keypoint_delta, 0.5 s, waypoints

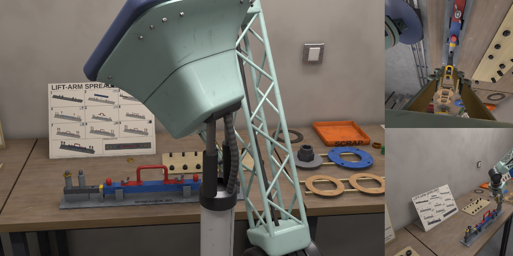R 97 744 1326, 47 88 4, -9 1 100, 26. Base. Camera 869, 0 42 91, 100 0 0

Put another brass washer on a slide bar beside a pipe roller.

R501501500500500485497500513 B500500500
